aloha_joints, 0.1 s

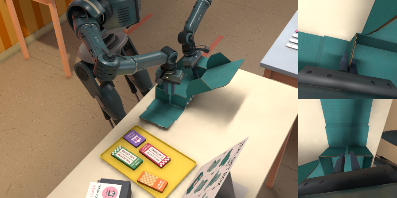R joints 85 38 -105 111 -100 72 -30, 399 -123 77, 1 6 -100, -97 -25 -2, 18. L joints 89 28 -126 113 50 -60 104, 419 113 17, 35 1 -94, 4 -100 0, 3. Torso joints 377. Base. Camera 1030 -1201 1179, -42 61 -68, 84 55 -3
[1.558, 0.493, -2.194, 1.977, 0.872, -1.054, 1.820, 0.02, 1.488, 0.671, -1.832, 1.937, -1.737, 1.250, -0.525, 0.16, 0.377, 0.000, 0.000, 0.000]

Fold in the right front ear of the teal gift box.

[1.565, 0.500, -2.191, 1.979, 0.901, -1.050, 1.794, 0.21, 1.477, 0.667, -1.840, 1.925, -1.745, 1.242, -0.528, 0.18, 0.376, 0.000, 0.000, 0.000]
